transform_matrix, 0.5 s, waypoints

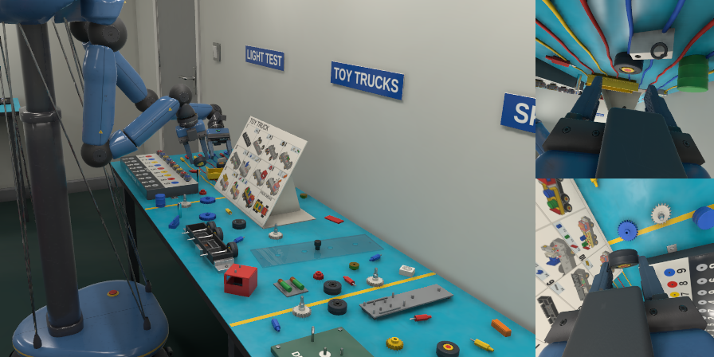R 351 -216 160, 25 0 -97, -95 22 -24, 42. L 571 145 53, -13 -73 -67, 99 -17 0, 67. Base. Camera -218 -1925 668, 42 86 -31, 90 -43 1
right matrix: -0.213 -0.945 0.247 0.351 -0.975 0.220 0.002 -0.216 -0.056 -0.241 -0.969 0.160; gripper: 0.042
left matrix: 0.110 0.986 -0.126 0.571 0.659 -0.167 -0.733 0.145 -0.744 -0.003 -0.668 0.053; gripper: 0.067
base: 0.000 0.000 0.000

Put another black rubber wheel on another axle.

right matrix: -0.213 -0.945 0.247 0.352 -0.976 0.220 0.002 -0.216 -0.056 -0.240 -0.969 0.160; gripper: 0.033
left matrix: 0.112 0.986 -0.126 0.571 0.660 -0.169 -0.732 0.144 -0.743 -0.001 -0.670 0.028; gripper: 0.057
